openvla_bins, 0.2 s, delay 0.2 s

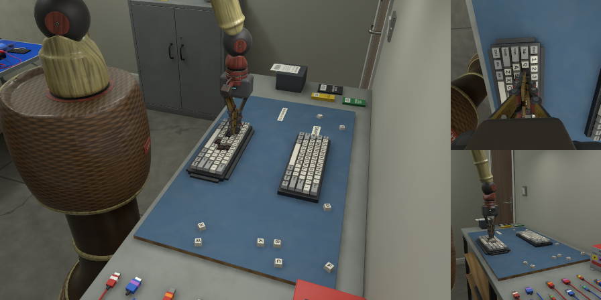R 33 -71 1152, 0 83 56, 94 19 -28, 0. Base. Camera 657, 0 -82 -57

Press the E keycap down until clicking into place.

121 138 105 128 139 135 54 128 128 128
